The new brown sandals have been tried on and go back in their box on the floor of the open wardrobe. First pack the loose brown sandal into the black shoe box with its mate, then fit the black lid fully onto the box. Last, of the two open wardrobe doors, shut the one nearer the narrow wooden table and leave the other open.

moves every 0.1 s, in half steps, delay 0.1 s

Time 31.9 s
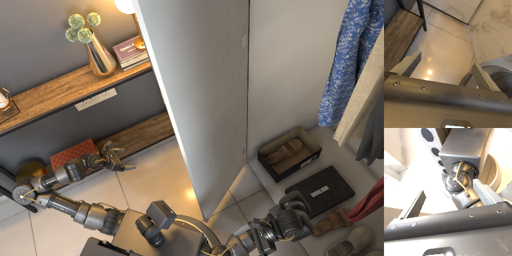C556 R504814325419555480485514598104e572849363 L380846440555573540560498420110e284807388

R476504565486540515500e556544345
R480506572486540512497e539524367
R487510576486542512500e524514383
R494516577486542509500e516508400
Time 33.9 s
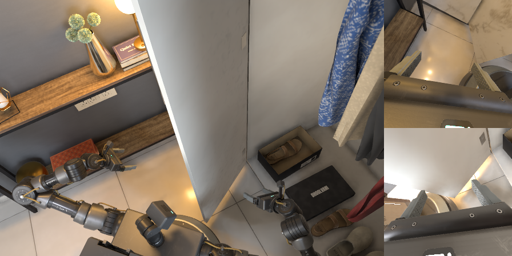C556 R531855394449560562585544527098e580853303 L380846440555573540560498420110e284807388

R591584543487542488500
R596588540488542489500
R599586534488542489500
R600586530488542489497
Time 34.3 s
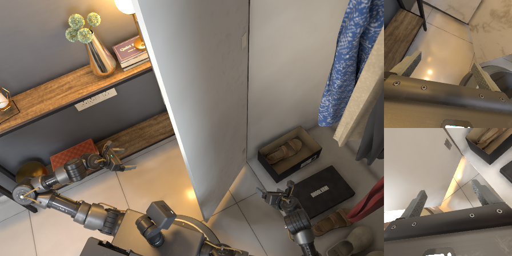C556 R549871401471568568592539500098e580853301 L380846440555573540560498420110e284807387

R601586523490542488500
R604586517490542488500
R607584511490544488500
R606584506491544489500
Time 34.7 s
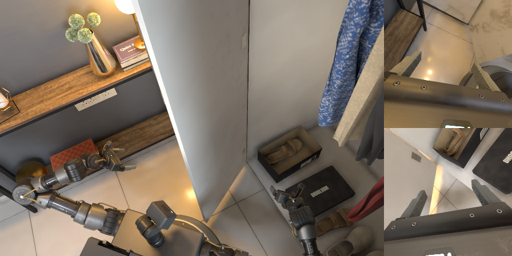C556 R568887405494574567591531473098e580855302 L380846440555573540560498420110e284807387

R606584497492544488500
R606582489491542486500
R607580482491542486500
R605580475491542486500
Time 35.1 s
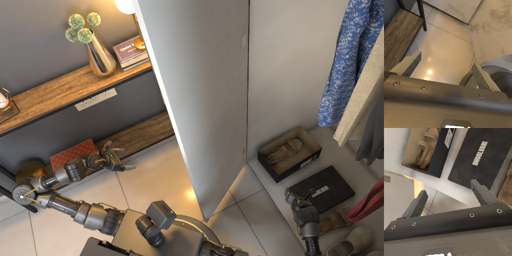C556 R587903404518577561583522448095e580857302 L380846440555573540560498420110e284807387

R603576468492544488500
R600574459491542486500
R597572454491542486497
R596570447491542486500
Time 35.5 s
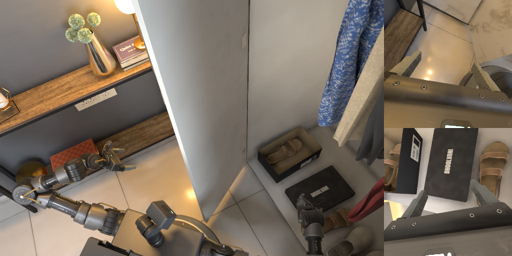C556 R606917397539578549567512427095e580860301 L380846440555573540560498420110e284807387

R591568440491542486500
R588560437491540486500
R574548440490534490500
R558532452491528495500
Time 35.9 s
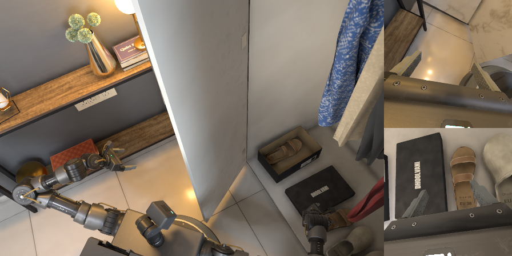C556 R623929386556577532547502412092e579864302 L380846440555573540560498420110e284807387

R533516470
R515508487499508499500
R504500496
hold
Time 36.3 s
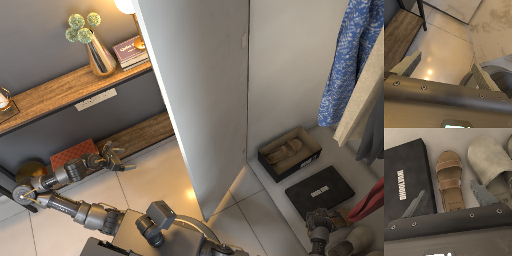C556 R627931382559577526540500408092e579865303 L380846440555573540560498420110e284807387

hold
R507520504
R516542506
R522560509
R522560509500500500497
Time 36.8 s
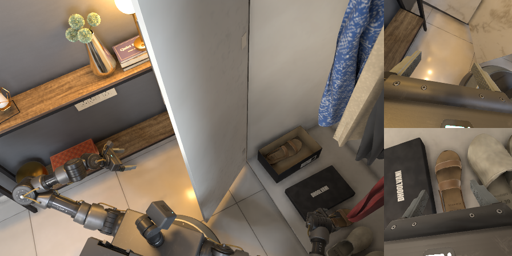C556 R629936383559577526540500408092e579869304 L380846440555573540560498420110e284807387

R520554508
R514544505
R509524502
R504510501
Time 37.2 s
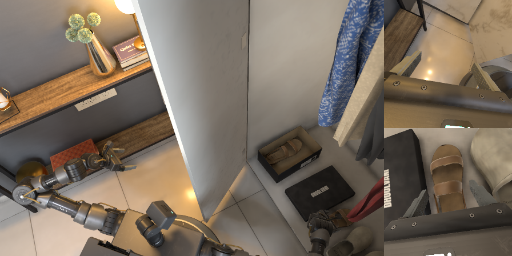C556 R632946384559577526540500408089e578874306 L380846440555573540560498420110e284807387

hold
R500500500500500500494
hold
R500498500500500500494
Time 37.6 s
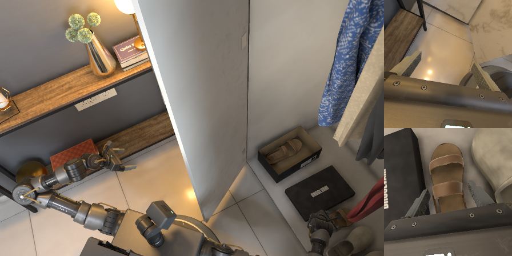C556 R632946384559577526540500408083e578874306 L380846440555573540560498420110e284807387

R500500500
R500500500500500500494
hold
R500500500500500500494
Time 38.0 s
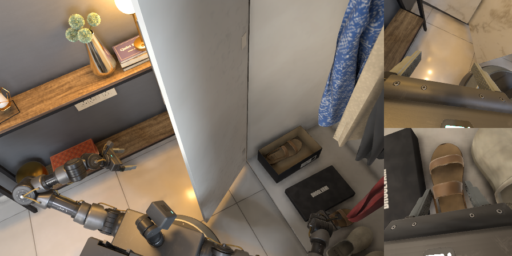C556 R632946384559577526540500409071e578875306 L380846440555573540560498420110e284807387

hold
R500500500500500500494
hold
R500500500500500500494
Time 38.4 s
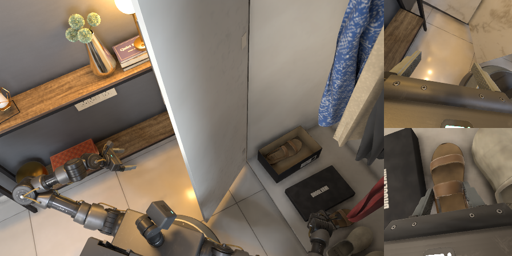C556 R632946384559577526540500409060e578875306 L380846440555573540560498420110e284807387

hold
R500500500500500500494
hold
R499500499500500500494
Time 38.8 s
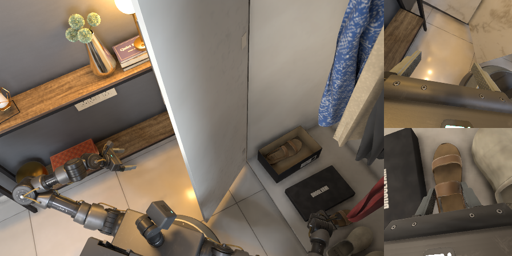C556 R632946384558577526540500409052e578875306 L380846440555573540560498420110e284807387

hold
R500500500500500500494
hold
R500494500500500500494
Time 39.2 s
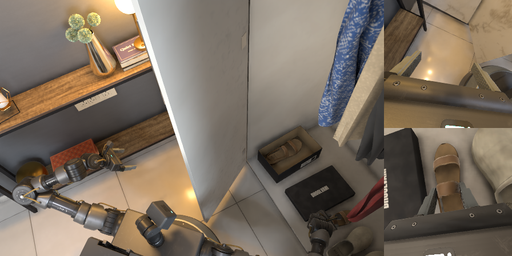C556 R632946384559577526540500409046e578874306 L380846440555573540560498420110e284807387

R500464503
R498428509500500500494
R495392517
R488382527
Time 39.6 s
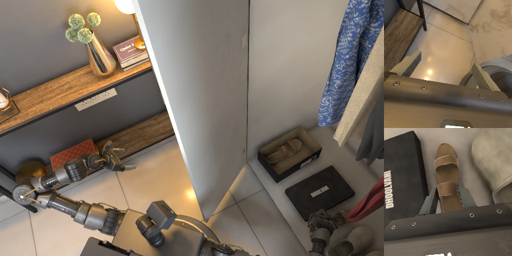C556 R632938385558577526540500409043e579871307 L380846440555573540560498420110e284807387

R482382543
R474392558501500499494
R464418581500498500500e505506589
R456444601e503498606
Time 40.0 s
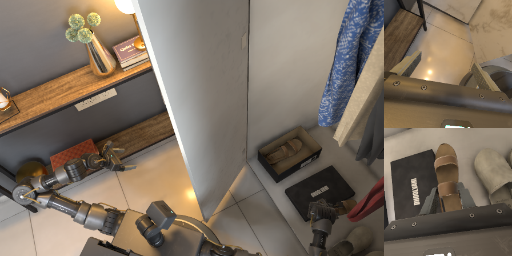C556 R628917393559577526541500409041e580870317 L380846440555573540560498420110e284807387

R452470614499496499500e497492615
R449488617500496497494e492490609
R448498618501496499500e484488608
R447500620500496500500e481484605
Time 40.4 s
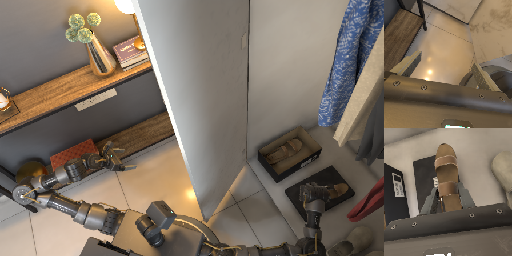C556 R619912414558577527543500410041e579868339 L380846440555573540560498420110e284807387

R447502617500496500504e476472606
R447500617500496500500e470466606
R448498615501496499500e463474602
R448498618501494499500
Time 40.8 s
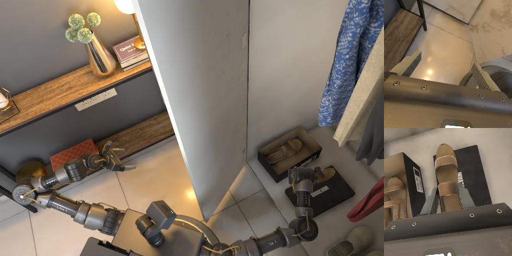C556 R609913437557577528545500411040e573863360 L380846440555573540560498420110e284807387

R447500617
R448502615500496500500
R448500612500496500500
R452500608
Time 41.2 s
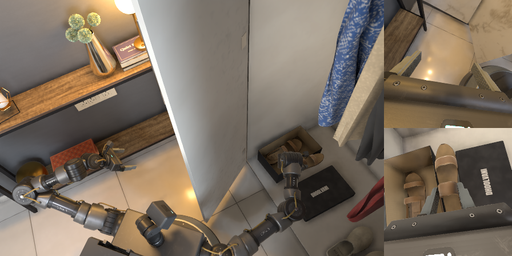C556 R599913459557577530547499412040e561861380 L380846440555573540560498420110e284807387

R458500589501496499500
R469500566
R483502536
hold
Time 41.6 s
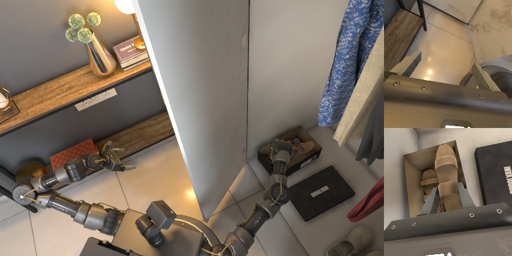C556 R592913475556576531549500413040e550859392 L380846440555573540560498420110e284807387

hold
hold
R499532499
R497566500
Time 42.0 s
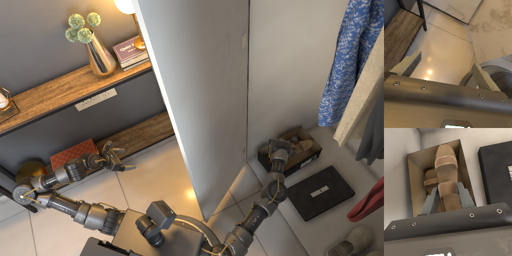C556 R592914476556576532549500413040e550860392 L380846440555573540560498420110e284807387

R496602499499498501500
R499606499
R499600499
R499586499
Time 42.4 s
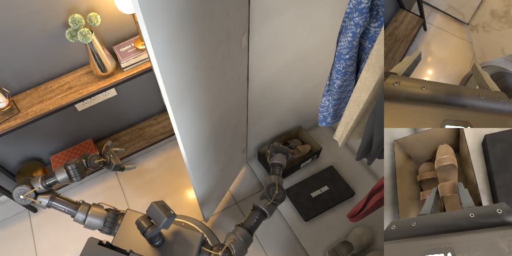C556 R591932476556577532550500413040e548870391 L380846440555573540560498420110e284807387

R497568500
R500552500501500499526
R500530500
hold
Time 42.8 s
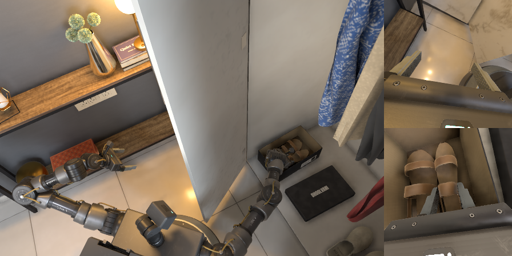C556 R591944476556576532550500413044e545876392 L380846440555573540560498420110e284807387

hold
hold
hold
R499494499
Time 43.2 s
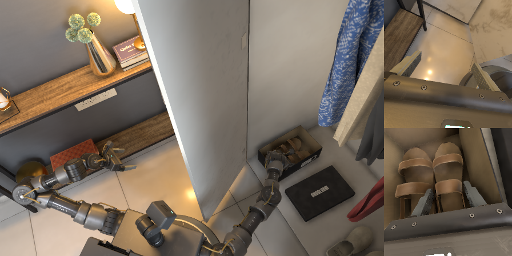C556 R591946476556576532550500413066e545877392 L380846440555573540560498420110e284807387

R493468496
R488434492
R484404485503500503497
R484396477505500507494
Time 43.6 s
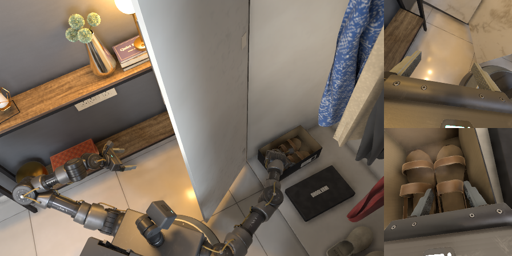C556 R590938475556576532550500413066e550872389 L380846440555573540560498420110e284807387

R499414463513500515500
R514442450519500523494
R527472441525502529494
R530484441528502531500
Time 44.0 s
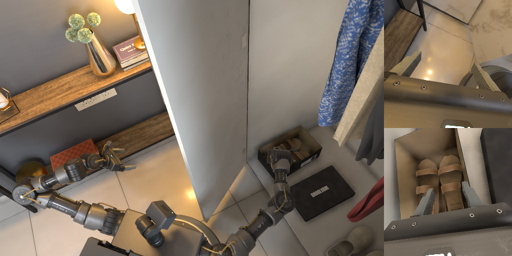C556 R590923468548578540549514414054e563869376 L380846440555573540560498420110e284807387

R533490441528500531494
R533492441528500531500
R532492442528500531494
R530496441528502531500
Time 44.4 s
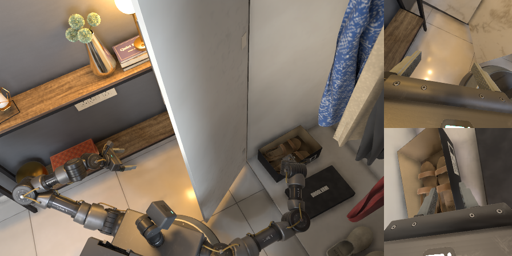C556 R595921457533578554543539418042e573872355 L380846440555573540560498420110e284807387

R527504438528502531494
R526514434528504531500
R524526430527506530494
R521534427527508530500
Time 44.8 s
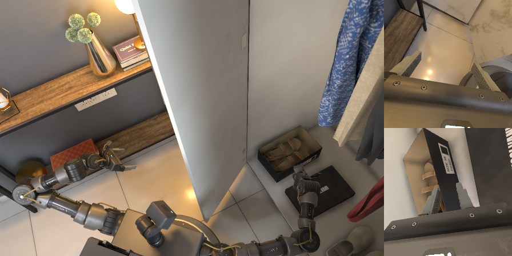C556 R601922445518572567531561427030e578875334 L380846440555573540560498420110e284807387

R517544426525510532494
R514552423525512532500
R514558423524512530494
R511558426521512527500
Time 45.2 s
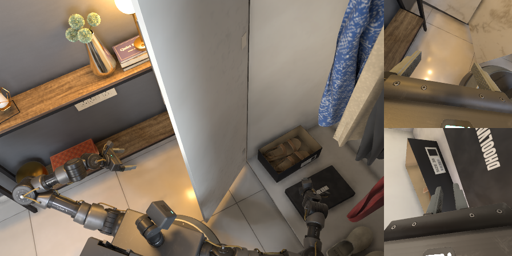C556 R604931430510562578512577437018e579877316 L380846440555573540560498420110e284807387

R510548439518510522494
R507536454513508518500
R505520474509504511496
hold
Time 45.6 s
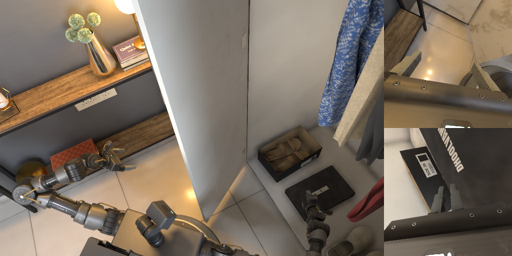C556 R606939420506555583496584445007e578877307 L380846440555573540560498420110e284807387

R501500499500500500497
hold
hold
R499516501
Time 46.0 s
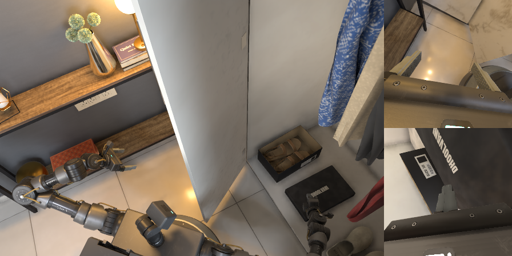C556 R606940419506554584496584446000e578877307 L380846440555573540560498420110e284807387

R497532500
R497544500
R494538497
R473524488
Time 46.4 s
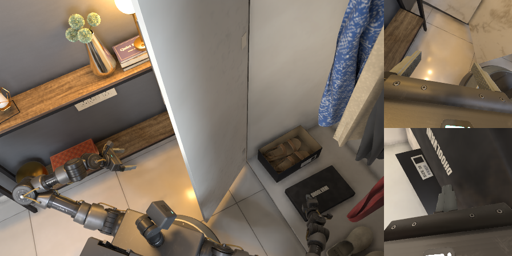C556 R605946419506554584496584446000e577881309 L380846440555573540560498420110e284807387

R449510475
R428508466
R421508462
R419508461
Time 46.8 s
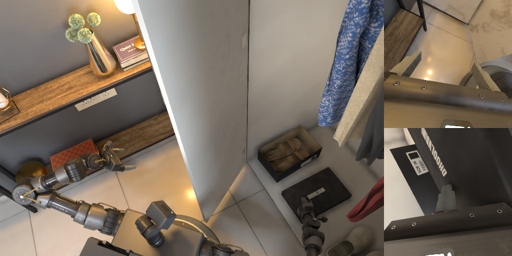C556 R596947415507553584496585447000e577877302 L380846440555573540560498420110e284807387

R422508461
R429508465
R438504470499500501500
R451486479503502500500
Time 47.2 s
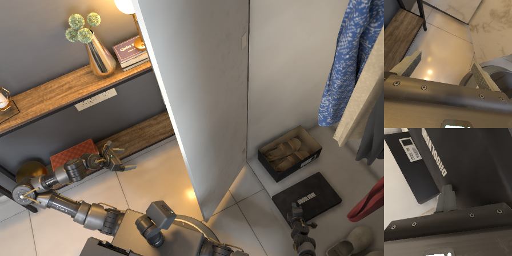C556 R583947408507553584496585447000e577873298 L380846440555573540560498420110e284807387

R460468487508508500500
R456464492518514498500
R444478489525522496500
R434496483531526496500
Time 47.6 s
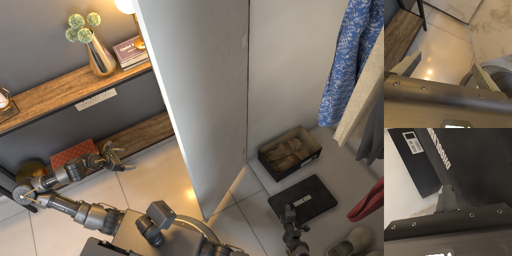C556 R574942405513547588494588454000e576873295 L380846440555573540560498420110e284807387

R435500478534526493500
R434506474534526490500
R440512474535526489500
R451528479535522489500
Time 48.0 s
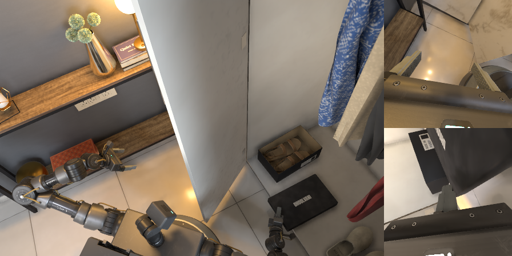C556 R562942402529527592492596474000e566895291 L380846440555573540560498420110e284807387

R468546484536516487540
R484552494531508487540
R494552497524504489540
R500532500514500494540
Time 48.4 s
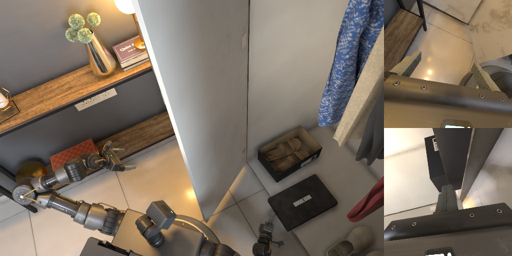C556 R556950399539504592498600496013e552915290 L380846440555573540560498420110e284807387

R500514500506500497540
R500500500500500500527
R500500500
hold
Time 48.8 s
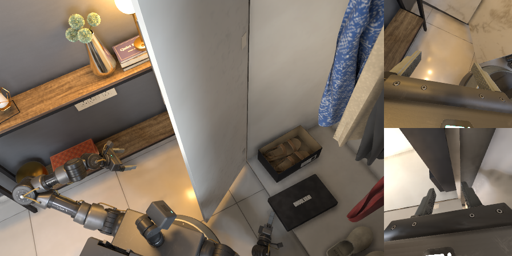C556 R556953399539500592500600500062e550917291 L380846440555573540560498420110e284807387

hold
hold
R495474512495508506500
R489448520486516512500
R484420532479524516500
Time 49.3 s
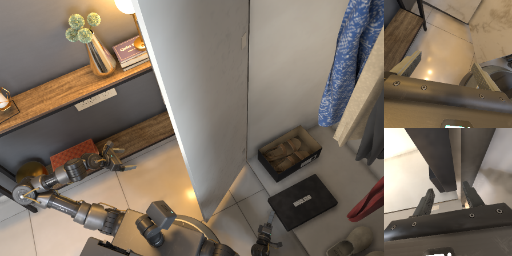C556 R555949401543505590496600496062e550916291 L380846440555573540560498420110e284807387

R486416536477528519500
R499416551477528519500
R515422566478526521500
R537436581480522519500
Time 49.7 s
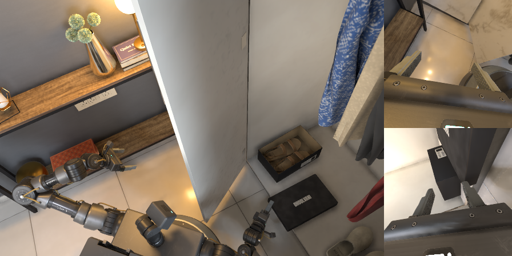C556 R555933410557524579482597483062e546924302 L380846440555573540560498420110e284807387

R553448590482518516500e493524635
R564460592485516513500e513496627
R569464594488516510500e521480615
R570466595488514510500
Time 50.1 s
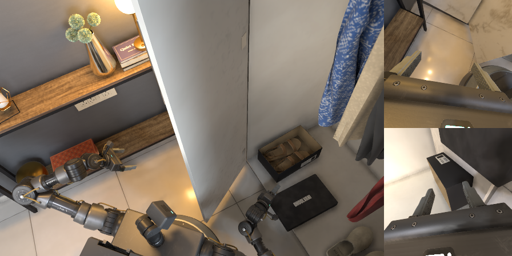C556 R566924428562538568471593476062e547926327 L380846440555573540560498420110e284807387

R569468594488514510500
R569468594486514512500e481492605
R567468592486514512500e465492617
R567468592488514510500e464480625
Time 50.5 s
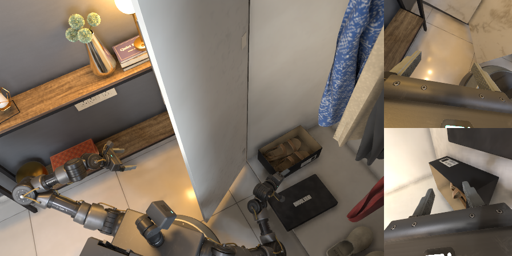C556 R580918446566548558461588471062e545923347 L380846440555573540560498420110e284807387

R569468594488514510500e472458624
R569468596488514510500e478442627
R570470595488514510500e481426624
R569484588489514509500e479420614
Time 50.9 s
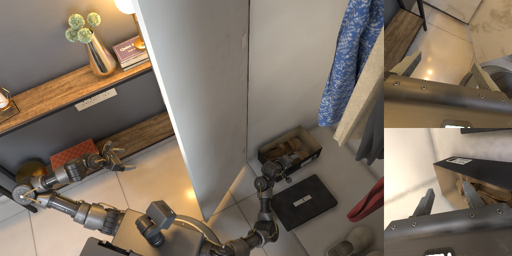C556 R593911464567557548452582468062e540912372 L380846440555573540560498420110e284807387

R568504577492512509500
R560534556
R552560538499502501500
R545576522
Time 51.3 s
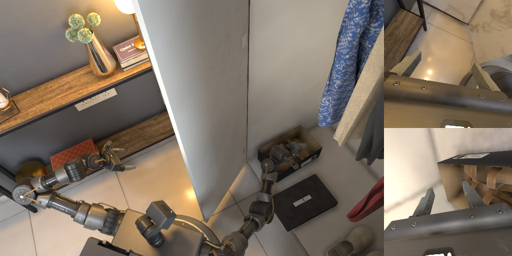C556 R605916476567562541447578468062e537900386 L380846440555573540560498420110e284807387

R540574515
R534556499
R530534482
R527514468
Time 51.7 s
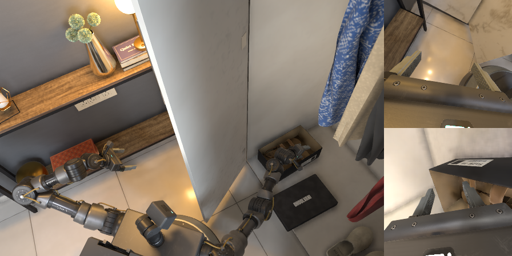C556 R611926476567562542447579468062e537899387 L380846440555573540560498420110e284807387

R520506469
R513504477
hold
hold
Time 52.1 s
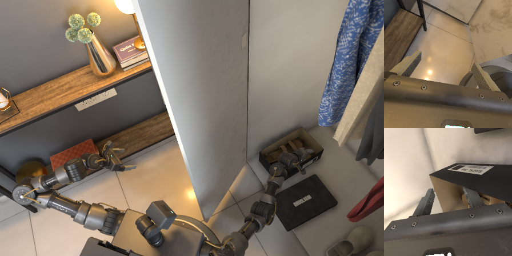C556 R614927472567562542448579468062e538902383 L380846440555573540560498420110e284807387

hold
R480474498
R460446493
R446416482
R442414468501498499500
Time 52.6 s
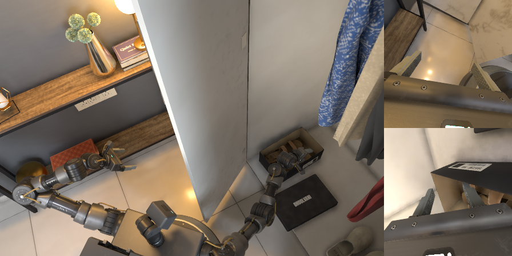C556 R609920471567561542448579468062e539904381 L380846440555573540560498420110e284807387

R434442445504494496500
R426480426510490493500
R424518414511486491500
R424528411512486490500e504576381
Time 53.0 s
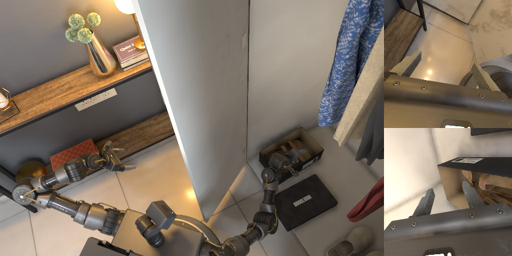C556 R597911460567557547452582469062e542915366 L380846440555573540560498420110e284807387

R426534410512486490500
R424536411512486490500
R424536411512486490500
R426534412514486488500e529510377
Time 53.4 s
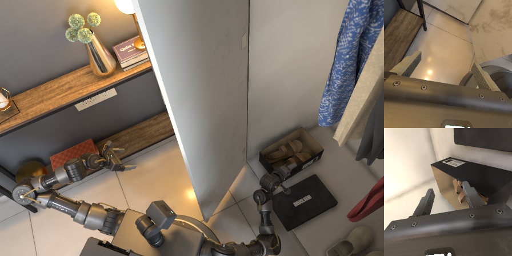C556 R582918443566548558461587472062e545924342 L380846440555573540560498420110e284807387

R426534412514484488500e520506390
R424536411512484490500e499514398
R426536409511486488500e482518402
R426538409514486488500e473518393
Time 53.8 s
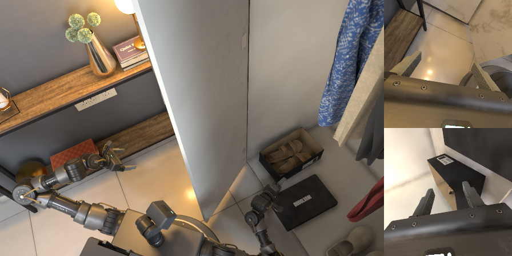C556 R568924427562538568470592476062e546926321 L380846440555573540560498420110e284807387

R433544411515484487500e483502380
R441552413516482485500e499480371
R459564424519478482500
R478576436523474481500
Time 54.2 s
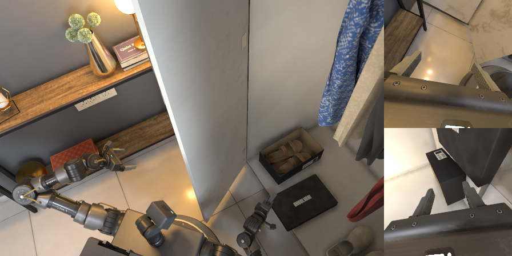C556 R555932410557526578481597482062e545924299 L380846440555573540560498420110e284807387

R495586449525472479500
R505582459523472481500
R509566470518478484500
R509550478514482488500
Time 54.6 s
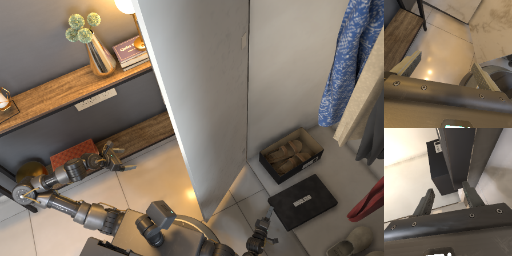C556 R555948400544506589495600495062e548917288 L380846440555573540560498420110e284807387

R504528490
R501512496503496497500
hold
hold
